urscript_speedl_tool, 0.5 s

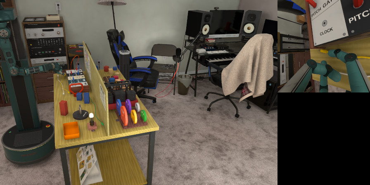R -776 923 2267, 32 73 60, -34 68 -64, 32, tips 0 29 107, 19 11 153, -19 11 152. Base. Camera 1792, 1 45 89, 100 -3 0

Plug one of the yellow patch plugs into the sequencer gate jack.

speedl(in_tool([-0.006, 0.013, 0.051, 0.00, 0.01, 0.02]), a=5)
rq_move(201)
set_thumb([0.000, 0.000, 0.000])
set_index([0.000, 0.000, 0.000])
set_middle([0.000, 0.000, 0.000])
set_base([0.000, 0.000, 0.000])
